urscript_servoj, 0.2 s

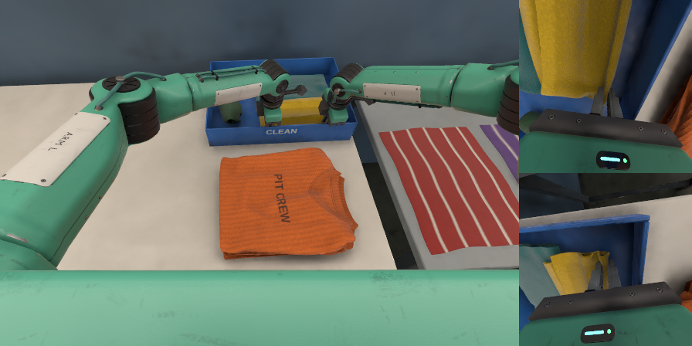R joints 85 31 -114 72 -94 53 -52, 730 -230 32, 21 3 -98, -97 -13 -21, 9. L joints 76 1 -99 52 80 -71 -30, 709 -37 36, 9 0 -100, -99 -10 -8, 8. Torso joints 689. Base. Head 0 57. Camera 126 -2 666, 54 0 -84, 0 -100 0
servoj([1.4760, 0.5347, -1.9960, 1.2542, -1.6434, 0.9171, -0.9028]) # right
rq_move(233) # right
servoj([1.3267, 0.0145, -1.7280, 0.9091, 1.3961, -1.2435, -0.5203]) # left
rq_move(237) # left
set_torso([0.689])
set_base([0.000, 0.000, 0.0000])
set_head([-0.0017, 1.0001])

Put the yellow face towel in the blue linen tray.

servoj([1.4744, 0.5279, -1.9945, 1.2406, -1.6229, 0.9445, -0.9036]) # right
rq_move(240) # right
servoj([1.3246, 0.0133, -1.7296, 0.9023, 1.3977, -1.2486, -0.5217]) # left
rq_move(241) # left
